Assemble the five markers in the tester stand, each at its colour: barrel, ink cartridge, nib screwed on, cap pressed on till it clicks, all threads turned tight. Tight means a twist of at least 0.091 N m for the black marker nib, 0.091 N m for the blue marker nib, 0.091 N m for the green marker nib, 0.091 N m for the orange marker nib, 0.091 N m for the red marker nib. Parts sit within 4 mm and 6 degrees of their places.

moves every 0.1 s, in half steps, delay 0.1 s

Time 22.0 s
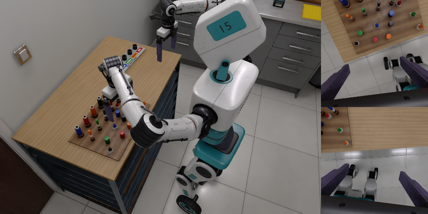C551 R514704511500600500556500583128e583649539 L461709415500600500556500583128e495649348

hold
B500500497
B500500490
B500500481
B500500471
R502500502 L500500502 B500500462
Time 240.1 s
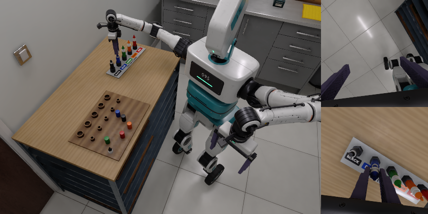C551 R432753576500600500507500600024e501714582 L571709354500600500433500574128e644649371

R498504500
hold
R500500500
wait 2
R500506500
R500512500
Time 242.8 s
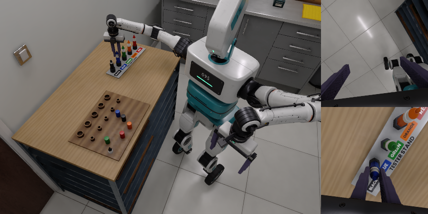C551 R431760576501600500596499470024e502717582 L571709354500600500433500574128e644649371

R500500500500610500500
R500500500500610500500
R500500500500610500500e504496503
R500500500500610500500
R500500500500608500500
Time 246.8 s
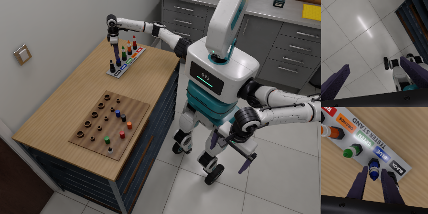C551 R431761576501600500529500404033e503713584 L571709354500600500433500574128e644649371

R500500500500390500500
R502500500500390500500
R500500500500390500500e496506497
R500500500500390498500
R500500500500390498500
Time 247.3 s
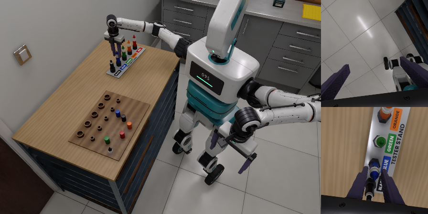C551 R431761576501600500597500477033e503713583 L571709354500600500433500574128e644649371

R500500500500390500500
R500500500498390500500
R502500500500390500500e500504500
R500500500500390500500e500510498
R500500500500390500500
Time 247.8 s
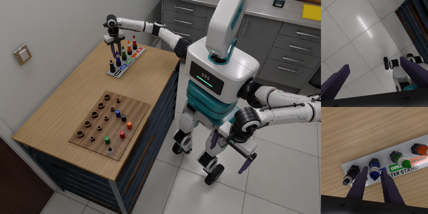C551 R431760576500600500569500573033e503713584 L571709354500600500433500574128e644649371

R500500500500390500500
R500500500500398500486
R500500500500438498500
R500500500500478500500
hold
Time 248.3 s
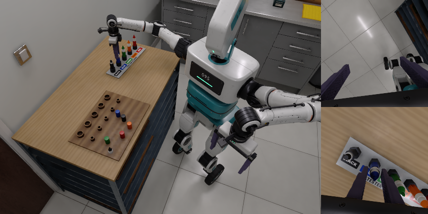C551 R431760576500600500506500600025e504712584 L571709354500600500433500574128e644649371

hold
R500500500
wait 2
R500500500502546500500
R500500500502592500500
R500502500500608500500
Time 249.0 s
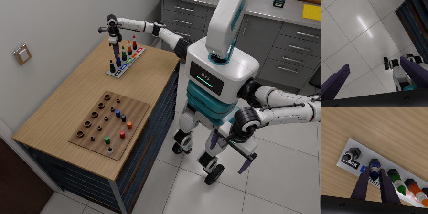C551 R431760576499600501529500596024e504713584 L571709354500600500433500574128e644649371

R500502500500610500500
R500502500500610500500
R500500500500610500500
R500500500498610500500
R500500500498610500500
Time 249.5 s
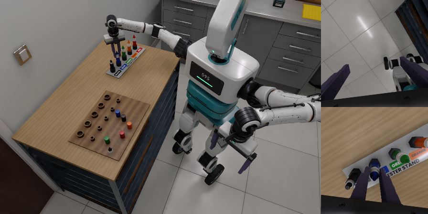C551 R431761576500600501597500523024e503716583 L571709354500600500433500574128e644649371

R500500500500610500500
R500502500500610500500
R502500500500610500500
R500500500500610500500
R500502500500608500500e502494502
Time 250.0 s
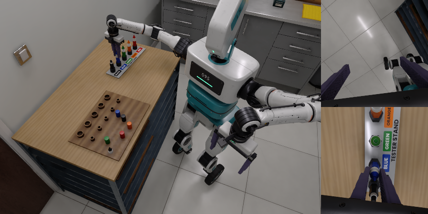C551 R431761576500600500569500427024e502718581 L571709354500600500433500574128e644649371

R500502500498608500500
R500500500498610500500
R500500500500610500500e500502500
R500500498500610500500e503492505
R500500500500610500500
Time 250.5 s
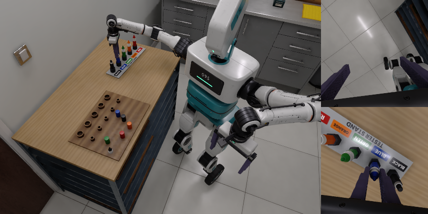C551 R431761576500600500473500404024e502717582 L571709354500600500433500574128e644649371

R500500500500610500500
R500500500500610500500e502502500
R500500500500610500500e505492505
R500500500500610500500
R500500500500610500500
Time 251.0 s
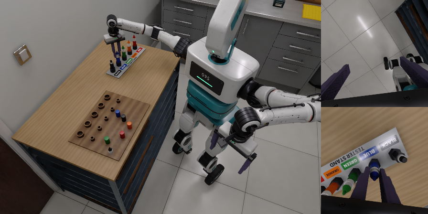C551 R431761576500600499403500475024e502718582 L571709354500600500433500574128e644649371

R500500500500608500500e502496502
R500500500502608500500
R500500500502610500500
R500500500500610500500
R500500500500602500510e500504498
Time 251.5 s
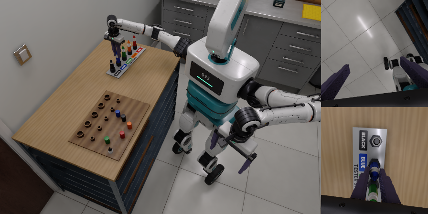C551 R431761576500600500430500571024e502719581 L571709354500600500433500574128e644649371

R500500500500564500509
R500500500500522500500
hold
R500500500500492500500
R500500500500454500500
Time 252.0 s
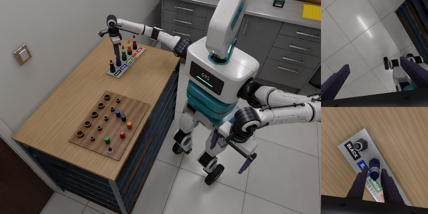C551 R431761576500600500461500592033e502719581 L571709354500600500433500574128e644649371

R500500500500412500500
R500500500500394500500
R500500500500390500500
R500500500500390500500
R500500500500390500500
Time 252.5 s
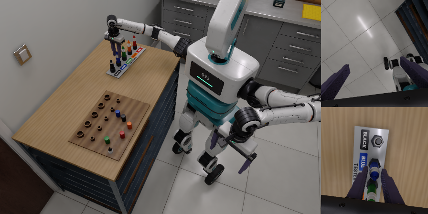C551 R431761576500600500405500531033e503717582 L571709354500600500433500574128e644649371

R500500500500390500500
R500500500500390500500
R500500500498390500500
R498500500498390500500
R498500500500390500500e503486505
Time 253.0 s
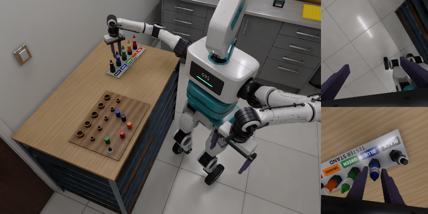C551 R431761576500600499426500433033e503715583 L571709354500600500433500574128e644649371

R500500500500390500500
R500500500500390500500
R500500500500390500500
R500500500500390500500e500506498
R500500500500392500500
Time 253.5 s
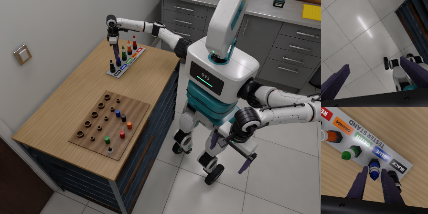C551 R431761576501600500521500402033e503713583 L571709354500600500433500574128e644649371

R500500500498392500500
R500500500500390500500
R500500500500390500500
R502500500500390500500e496508497
R500500500500390500500
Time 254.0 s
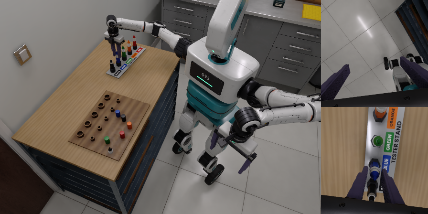C551 R431761576500600500595500468033e503713583 L571709354500600500433500574128e644649371

R500500500500390500500
R500500500500390498500
R500500500500390500500e498502500
R500500500500390500500
R500500500500390500500
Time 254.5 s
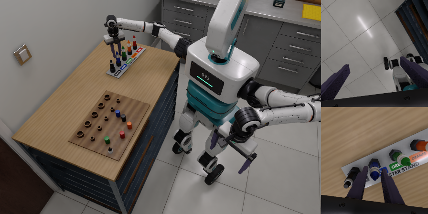C551 R431761576500600500575500566033e504713584 L571709354500600500433500574128e644649371

R500498500500390500500
R500500500500398498486
R500500500500436498500
R500500500500478500500
hold
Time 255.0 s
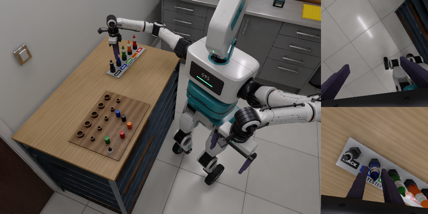C551 R431761576500600500504500600033e504712584 L571709354500600500433500574128e644649371

hold
hold
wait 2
R500502500500546500500
R500502500500592500500
R500502500500608500500
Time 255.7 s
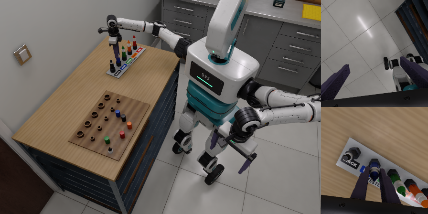C551 R431761576500600500528500596024e503713584 L571709354500600500433500574128e644649371

R500502500500610500500
R500502500500610500500
R500502500500610500500
R500502500500610500500
R500502500500610500500
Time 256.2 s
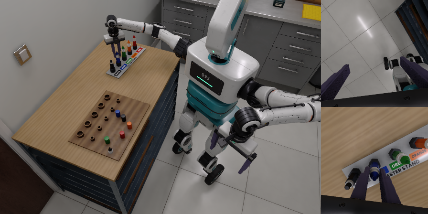C551 R431761576500600501597500524024e503716583 L571709354500600500433500574128e644649371

R500502500500610500500
R500502500500610500500
R500502500498610500500
R500502500498610500500
R500502498500610500500e502494502
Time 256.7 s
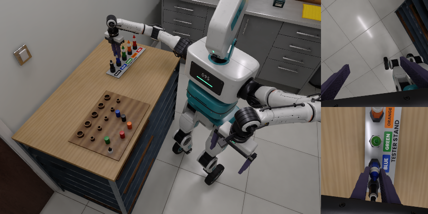C551 R431761576500600500570499428024e502718581 L571709354500600500433500574128e644649371

R500502498500610500500
R500502500500610500500
R500502500498610500500e500502500
R500502500500610500500e503492505
R500502500500610500500
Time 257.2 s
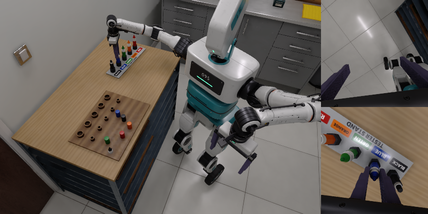C551 R431761576500600500473500404024e502717582 L571709354500600500433500574128e644649371

R500502500500610500500
R500502500500610500500e502502500
R500502500500610500500e503492505
R500502500500610500500
R500502500500610500500
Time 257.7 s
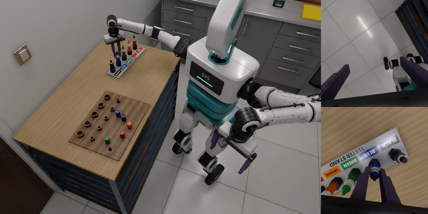C551 R431761576500600500403500475024e502718582 L571709354500600500433500574128e644649371

R500502500500610500500e504496503
R500502500500610500500
R500502500500608500500
R500502500500610500500
R500502500500602500510
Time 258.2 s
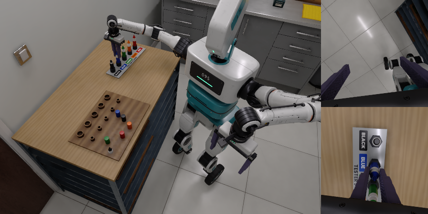C551 R431761576500600500429500571024e502719581 L571709354500600500433500574128e644649371

R500502500500564500509
hold
hold
R500498500500492500500
R500498500500452500500
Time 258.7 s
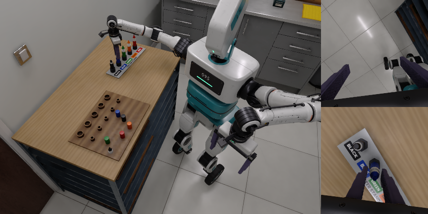C551 R431762576500600500461500592033e502720581 L571709354500600500433500574128e644649371

R500498500500408500500e504482509
R500500500500388500500
R500500500500384500500
R498500500500384500500
R498500500500386500500
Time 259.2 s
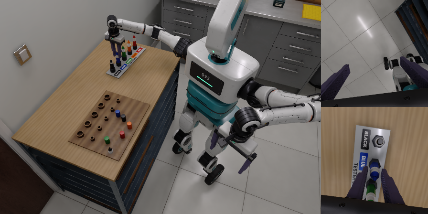C551 R432761576500600500404500526033e503717582 L571709354500600500433500574128e644649371

R500500500500386500500
R500500500500386500500
R500500500498386500500
R500500500500392500486
R500500500500432500500
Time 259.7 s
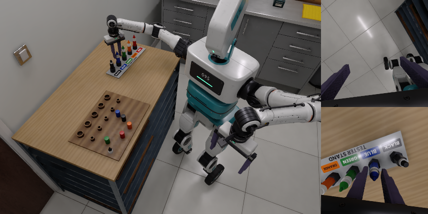C551 R431761576500600499431500428033e503715583 L571709354500600500433500574128e644649371

hold
hold
hold
hold
R500500500500542500500
R500500500500584500500e502502500
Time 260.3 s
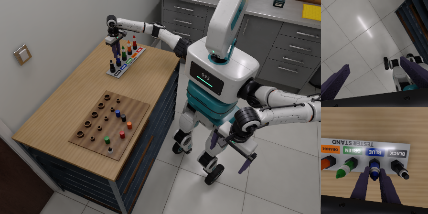C551 R431761576500600499443500418025e503715583 L571709354500600500433500574128e644649371

R500500500500598500500
R500500500500600500500
R500500500500600500500
R500500500500600500500
R500500500500600500500
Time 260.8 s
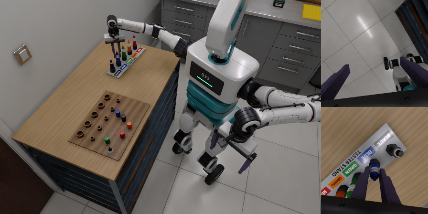C551 R431761576500600499400500497025e503717582 L571709354500600500433500574128e644649371

R500500500500600500500
R500500500500600500500
R500500500500598500500e498504498
R500500500500582500500
R500500500500562500500
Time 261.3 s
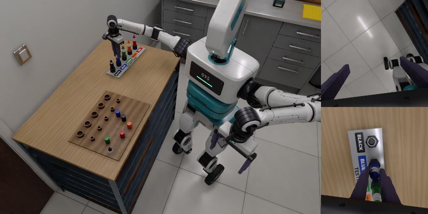C551 R431761576499600500437500577025e502719581 L571709354500600500433500574128e644649371

R500500500500536500500
hold
hold
R502500500500492500500
R500500500500486500513
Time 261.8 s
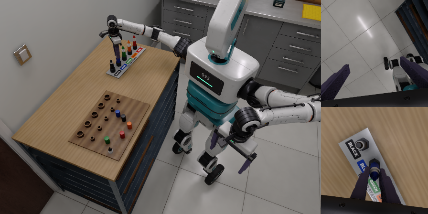C551 R431761576499600500454500589025e502719581 L571709354500600500433500574128e644649371

R500500500500488500500
hold
hold
hold
hold
